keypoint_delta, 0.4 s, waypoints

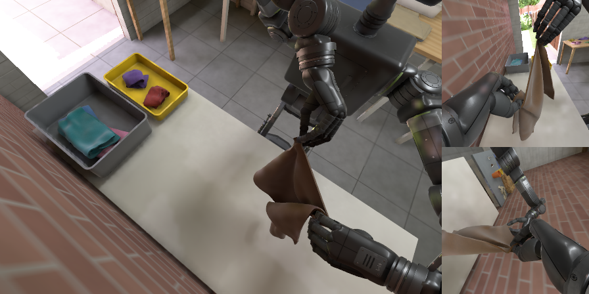R 204 388 212, -33 81 -49, 75 -10 -66, 0, tips 10 47 121, 19 53 125, 3 56 125, -12 46 120, -28 51 109. L 264 480 53, -4 86 51, 95 20 -25, 5, tips 17 -39 123, 22 -59 125, 4 -59 125, -12 -60 122, -27 -60 109. Base. Camera 892, 6 90 42, 100 -7 0

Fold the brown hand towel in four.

R491489498504507512502507510t509526486i501484492m502490495r501499500l500500500 L506502496519502498477494507t498513502i499494500m500494500r500495500l500494500 B500500500
